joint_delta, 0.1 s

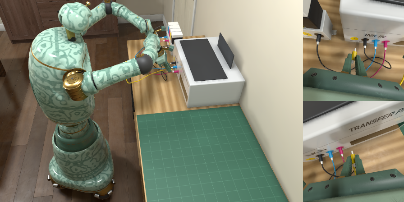R joints 115 5 -108 81 -132 93 -112, 615 -12 947, 48 -15 -87, -28 -96 1, 12. L joints 114 40 -105 99 95 -70 68, 626 171 947, 48 -13 -87, -28 -96 -1, 12. Torso joints 245. Base. Camera 163 -1233 1935, 19 69 -69, 96 -27 0

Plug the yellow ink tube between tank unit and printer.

R501502500503499500502488 L501500500502500499502488 B508550537
